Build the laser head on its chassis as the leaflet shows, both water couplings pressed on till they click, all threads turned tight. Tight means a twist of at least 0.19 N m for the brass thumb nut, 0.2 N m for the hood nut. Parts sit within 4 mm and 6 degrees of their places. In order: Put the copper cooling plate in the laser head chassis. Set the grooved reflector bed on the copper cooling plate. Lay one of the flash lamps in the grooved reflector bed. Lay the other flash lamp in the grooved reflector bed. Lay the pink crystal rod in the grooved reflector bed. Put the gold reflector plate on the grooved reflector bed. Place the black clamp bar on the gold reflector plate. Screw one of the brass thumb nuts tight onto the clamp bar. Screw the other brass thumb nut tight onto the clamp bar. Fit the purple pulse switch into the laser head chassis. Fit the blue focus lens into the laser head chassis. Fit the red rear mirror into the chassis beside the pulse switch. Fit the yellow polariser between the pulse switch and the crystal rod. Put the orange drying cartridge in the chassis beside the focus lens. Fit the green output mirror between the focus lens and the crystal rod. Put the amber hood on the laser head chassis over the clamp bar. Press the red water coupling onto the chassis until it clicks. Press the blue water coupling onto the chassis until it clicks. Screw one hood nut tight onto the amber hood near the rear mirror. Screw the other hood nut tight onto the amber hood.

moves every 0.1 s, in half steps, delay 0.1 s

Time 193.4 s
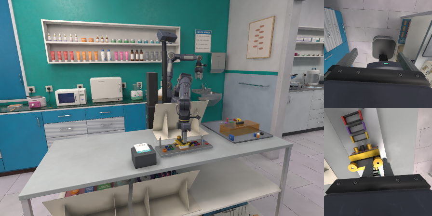C513 R535617512500600500498500400024e544526584 L604540771500600500527500404110e528478785

R499500502500616500500
R499500502500616500500e526510499
R499500502500616500500
R499500502500616500500
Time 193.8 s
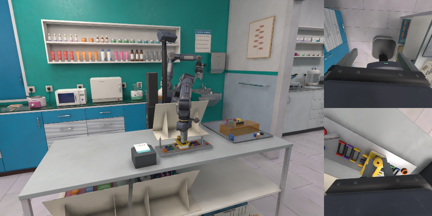C513 R535617512500600499431500427024e548527584 L604540771500600500527500404110e528478785

R499500502500614500500
R499500502500616500500
R499500502500616500500
R499500502500616500500
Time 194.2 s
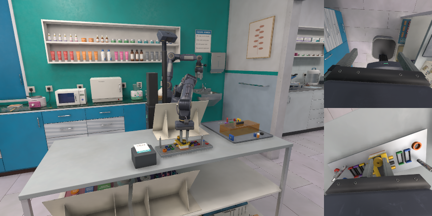C513 R535617512499600499400499501024e551529583 L605540771500600500527500404110e528478785

R499500502500616500500
R499500502500618500500
R499500502498614499500
R499500502498616499500
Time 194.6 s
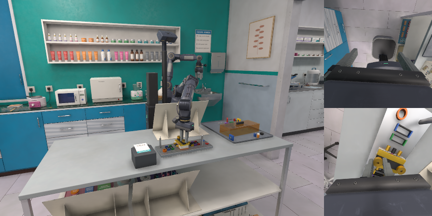C513 R535617512499600500433499574024e554531583 L605540771500600500527500404110e528478785

R499500502500614500500
R499500502500616500500
R499500502500616500500
R499500502500616500500
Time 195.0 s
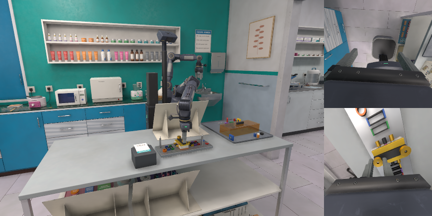C513 R535617512499600500509500600024e556533583 L605540771500600500527500404110e528478785

R499500502500608500510
R499500502500570500500
R499500502500522500500
R499498502500460500500
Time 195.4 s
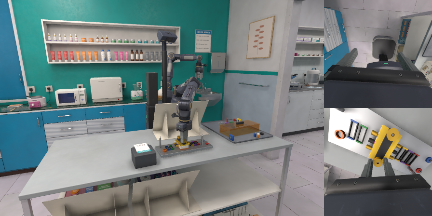C513 R535617512500600501564499577034e558535583 L605540771500600500527500404110e528478785

R499496502498412499500
R498496503498388499500
R498498503500382500500
R499500502500386500500
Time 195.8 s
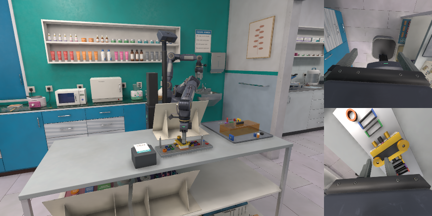C513 R535617512500600500500500600034e556532583 L605540771500600500527500404110e528478785

R498498499500384500500
R497498500500384500500e492494501
R499498502500384500500
R500498503500384500500
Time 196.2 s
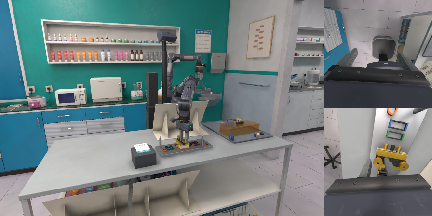C513 R535617512499600500426500568034e554531583 L605540771500600500527500404110e528478785

R499498502500384500500
R499498502500384500500
R499498502500382500500
R499498502500386500500
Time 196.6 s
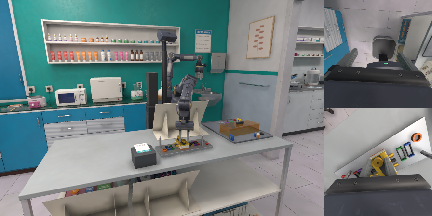C513 R535617512500600500400500492034e551529583 L604540771500600500527500404110e528478785

R499498502500384500500
R499498502500384500500
R499496502500384500500
R499498502500386500500
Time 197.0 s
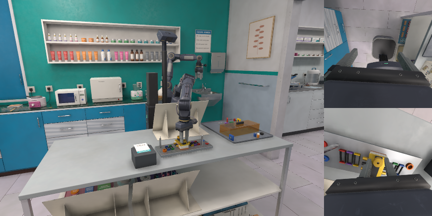C513 R535617512500600500438500421034e547528583 L604540771500600500527500404110e528478785

R499498502500384500500
R499500502500384500500
R499498502498384499500
R499498502498382499500
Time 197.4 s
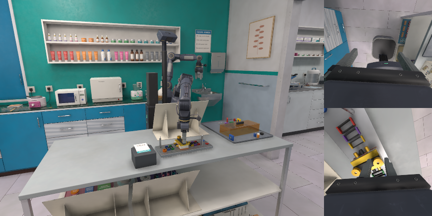C513 R535617512500600500515500401034e544527583 L605540771500600500527500404110e528478785

R499498502500390500483
R499498502500430500500
R500498503500470500500
hold
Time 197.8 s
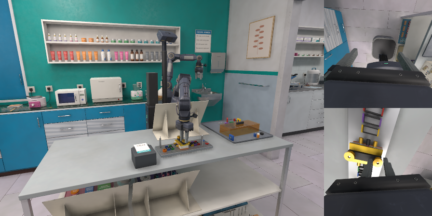C513 R535617512501600500564500423025e542527584 L604540771500600500527500404110e528478785

R499498502
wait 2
R499498502500502500490
hold
R499498502500500500500
hold
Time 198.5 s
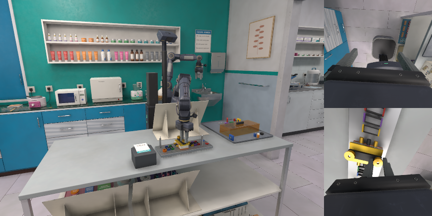C513 R535617512500600500563500423025e542527584 L604540771500600500527500404110e528478785

hold
R499498502500546500500
R499498502500592500500
R499498502500612500500
R499498502500616500500
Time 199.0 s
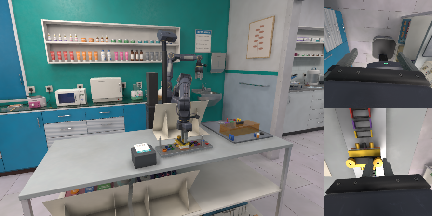C513 R535617512501600500527500404025e543527584 L605540771500600500527500404110e528478785

R499498502500616500500
R499498502500614500500
R499498502500616500500
R499498502500618500500e523508500
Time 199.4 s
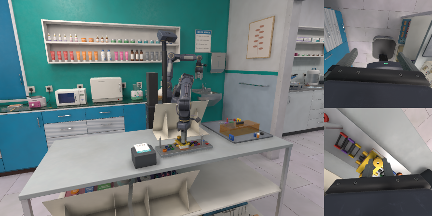C513 R535617512500600500440500420025e547527583 L605540771500600500527500404110e528478785

R499498502500616500500
R499498502500616500500
R499498502500618500500
R499498502500618500500
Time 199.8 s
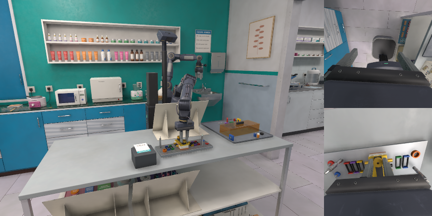C513 R535617512500600500401500490025e551529583 L605540771500600500527500404110e528478785

R499498502500618500500
R499498502500616500500
R499498502500616500500
R499498502500616500500
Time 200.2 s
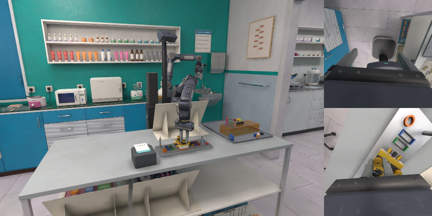C513 R535617512499600500425500566025e554531583 L605540771500600500527500404110e528478785

R500498503500616500500
R500498503500614500500
R500498503500616500500
R500498503500618500500
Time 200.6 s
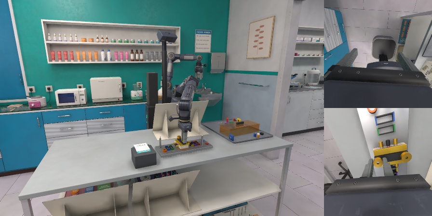C513 R535617512499600500498500600025e556532583 L604540771500600500527500404110e528478785

R499498502500616500500
R499498502500610500510
R499498502500570500509
R499498502500522500500
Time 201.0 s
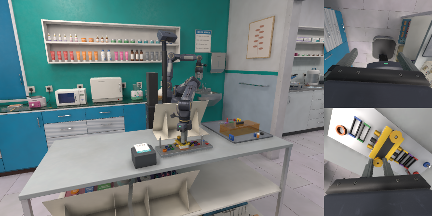C513 R535617512500600501564500577030e558534583 L604540771500600500527500404110e528478785

R499498502500460500500
R498498503500412500500e497496500
R496496502500388500500
R499498502500384500500
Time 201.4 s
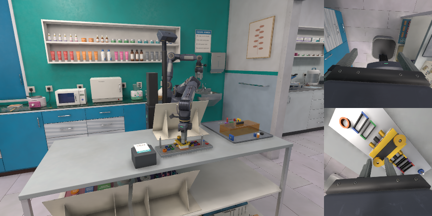C513 R535617512499600501520500598034e557533583 L605540771500600500527500404110e528478785

R499498502500384500500
R499498502500384500500
R499498502500384500500
R499498502500384500500
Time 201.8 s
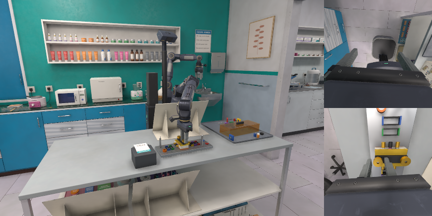C513 R535617512499600500450500587034e556532583 L605540771500600500527500404110e528478785

R499498502500384500500
R499498502500384500500
R499498502500382500500
R499498502500384500500
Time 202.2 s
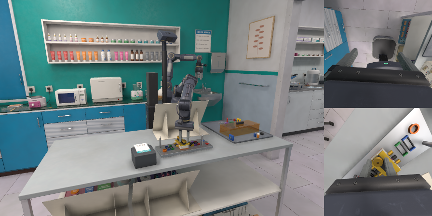C513 R535617512499600499403500522034e553529583 L605540771500600500527500404110e528478785

R499498502500384500500
R499498502500388500500
R499498502500386500500
R499498502500384500500
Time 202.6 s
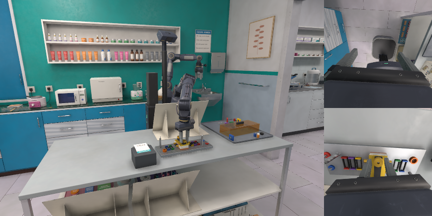C513 R535617512500600499418500443034e549528583 L605540771500600500527500404110e528478785

R499498502500384500500
R499498502500384500500
R499498502500386500500
R499498502500384500500
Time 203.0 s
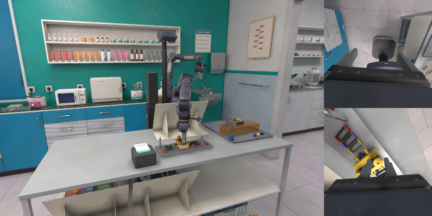C513 R535617512500600500496500400034e544527583 L604540771500600500527500404110e528478785

R499498502500384500500
R499498502500392500483e493502500
R499498502500432500500
R500500503498472499500
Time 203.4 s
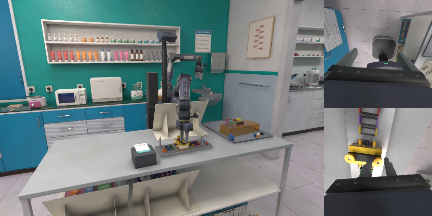C513 R535617512500600501559500420034e542527583 L604540771500600500527500404110e528478785

hold
hold
hold
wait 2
R499498502500546500490
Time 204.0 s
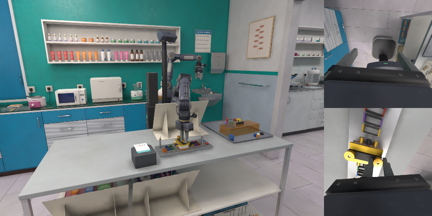C513 R535617512501600500564499423024e542527584 L604540771500600500527500404110e528478785

R499498502500592500500
R499498502500614500500
R499498502500616500500
R499498502500618500500
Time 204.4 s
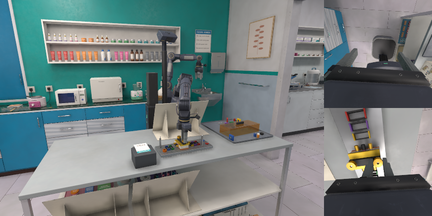C513 R535617512501600500507499400024e545527584 L605540771500600500527500404110e528478785

R499498502500614500500
R499498502500618500500
R499498502500618500500
R498498503500616500500
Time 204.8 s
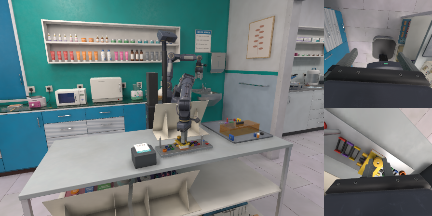C513 R535617512500600499431499428024e549528583 L604540771500600500527500404110e528478785

R498498503500614500500
R498498503500616500500
R499498502500616500500
R499498502500616500500
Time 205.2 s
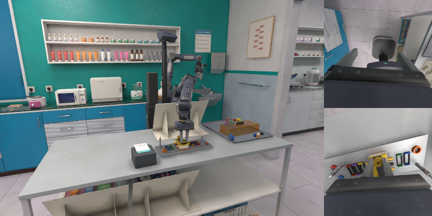C513 R535617512499600500400499501023e552529583 L605540771500600500527500404110e528478785

R499498502500616500500
R499498502500614500500
R499498502500616500500
R499498502500618500500
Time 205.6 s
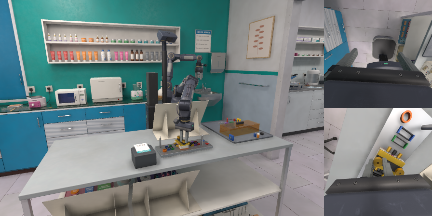C513 R535617512499600500433499574023e555531583 L605540771500600500527500404110e528478785

R499498502500614500500
R499498502500616500500
R498498503500616500500
R498498503500618500500
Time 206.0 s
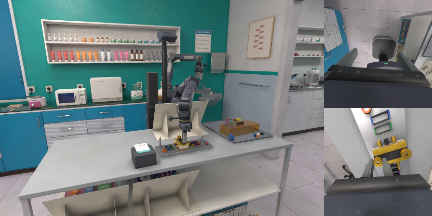C513 R535617512500600501509499600023e557533583 L605540771500600500527500404110e528478785

R498498503500608500510
R498498503500572500500
R498496503500520500500
R498496503500460500500
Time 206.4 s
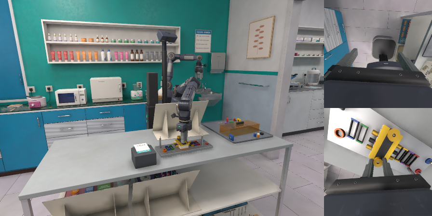C513 R535617512500600501565499576023e558534583 L605540771500600500527500404110e528478785

R498496503499412502500
R499498502499388502500e497494500
R499500502500382500500
R499500502500384500500
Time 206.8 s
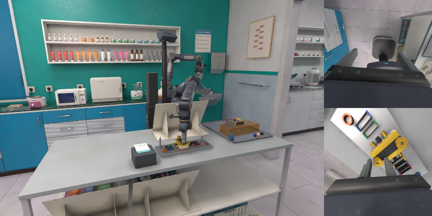C513 R535617512499600500511500599033e557533583 L604540771500600500527500404110e528478785

R499498502500384500500
R499498502500386500500
R499496502500384500500
R499498502500382500500
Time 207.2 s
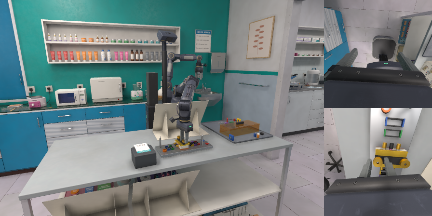C513 R535617512499600500442500582033e555531583 L605540771500600500527500404110e528478785

R500498500500382500500
R499498502500386500500
R499498502500386500500
R499498502500382500500
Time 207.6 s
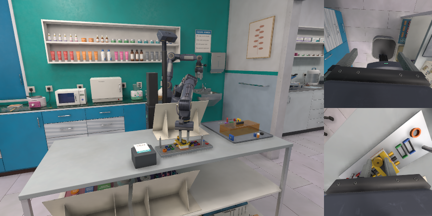C513 R535617512500600499400500503033e551529583 L605540771500600500527500404110e528478785

R499498502500382500500
R499498502500386500500
R499498502499386502500
R499498502499386502500
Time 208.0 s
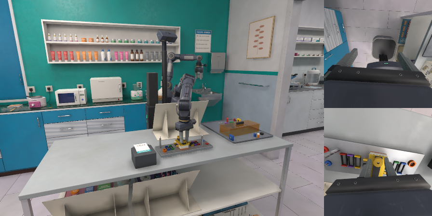C513 R535617512500600500424500435033e548528583 L605540771500600500527500404110e528478785

R499498502500384500500
R499498502500382500500
R499498502500384500500e490500500
R500498503500386500500
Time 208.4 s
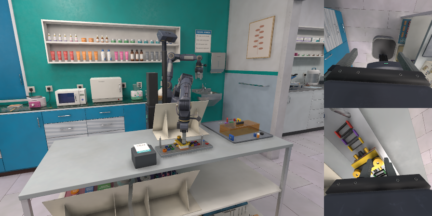C513 R535617512500600500506499400033e544527584 L604540771500600500527500404110e528478785

R500498503500392500484
R498498503500432500500
R498498503500472500500
hold
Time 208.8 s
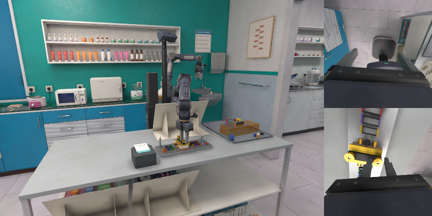C513 R535617512500600500563500422032e542527584 L604540771500600500527500404110e528478785

R499498502500500500500
hold
hold
R499498502500500500490
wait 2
R499498502500546500500
R499498502500592500500
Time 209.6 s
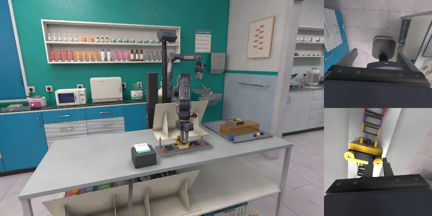C513 R535617512501600500561500421024e543527584 L604540771500600500527500404110e528478785

R499498502500612500500
R499500502500616500500
R499500502500614500500
R499500502500616500500
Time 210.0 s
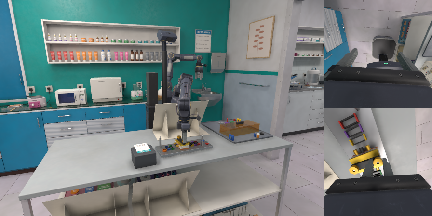C513 R535617512500600499487500401024e546527583 L605540771500600500527500404110e528478785

R499500502500616500500
R499500502500614500500
R499500502500616500500
R499500502500616500500
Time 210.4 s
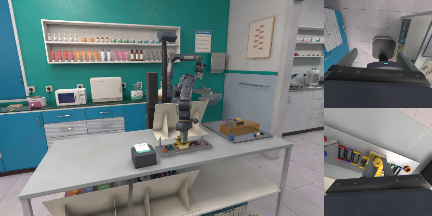C513 R535617512500600499418500443024e550528583 L605540771500600500527500404110e528478785

R498500503500616500500
R498500503500614500500
R498500503500616500500
R499500502500616500500
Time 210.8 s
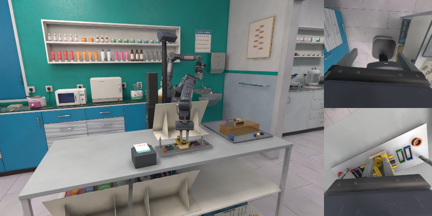C513 R535617512499600500402499521024e553530583 L605540771500600500527500404110e528478785

R500500503500616500500
R500500503498616499500
R500500503498616499500
R500500503500616500500
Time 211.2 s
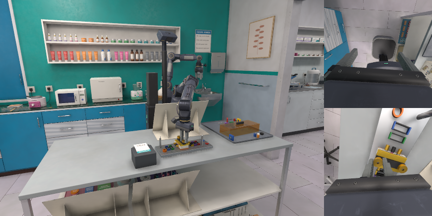C513 R535617512499600500449500586024e555531583 L604540771500600500527500404110e528478785

R500500503500616500500
R500500503500616500500
R500500503500616500500
R500500503498610499510
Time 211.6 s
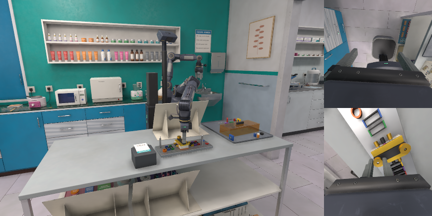C513 R535617512499600501528500596024e557534583 L604540771500600500527500404110e528478785

R499500502498572499500
R499500502500522500500
R499500502500462500500e501504498
R499498502500414500500
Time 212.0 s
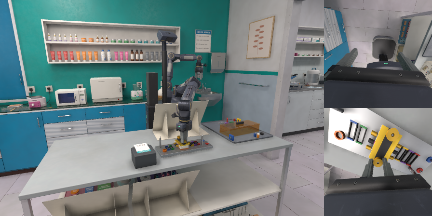C513 R535617512500600501562500579034e558534583 L605540771500600500527500404110e528478785

R499496502500392500500
R499496502500388500500
R497498500500388500500
R497498500500386500500
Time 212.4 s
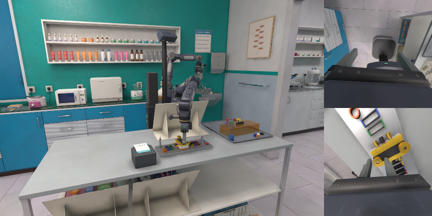C513 R535617512499600500501500600034e557533583 L605540771500600500527500404110e528478785

R499498502500386500500
R499498502500386500500
R499498502500386500500
R499498502500388500500
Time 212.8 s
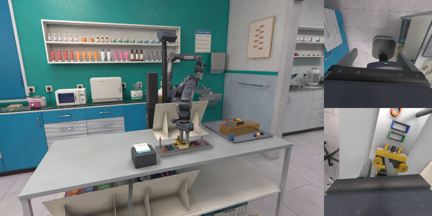C513 R535617512499600500422500562034e554530583 L605540771500600500527500404110e528478785

R499498502500386500500
R499498502500386500500
R499498502500386500500
R499498502500386500500
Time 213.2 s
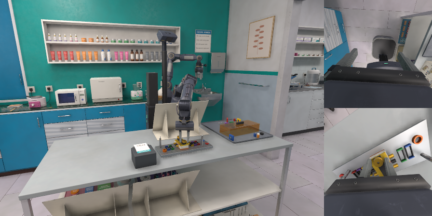C513 R535617512500600499400500496034e551529583 L605540771500600500527500404110e528478785

R499498502500388500500
R499498502500384500500
R499498502500388500500
R499498502500386500500
